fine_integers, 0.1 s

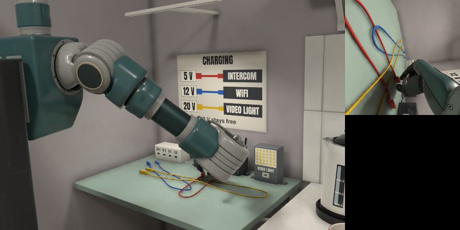R 591 -249 26, 64 16 -75, 4 97 24, 5, tips 15 32 125, 16 61 126, 6 44 74, -10 40 66, -21 39 60. Base. Camera -595 -589 455, 92 36 -17, 35 -93 -5
59081,-24853,2577,1582,24307,2845,488,1502,3243,12495,1555,6097,12562,638,4364,7409,-979,4005,6623,-2099,3886,5961,0,0,0

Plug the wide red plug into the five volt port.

59145,-23881,2319,1586,24313,2842,473,1499,3232,12440,1542,6065,12580,629,4277,7446,-1060,4012,6580,-2062,3890,5963,-3,5,0
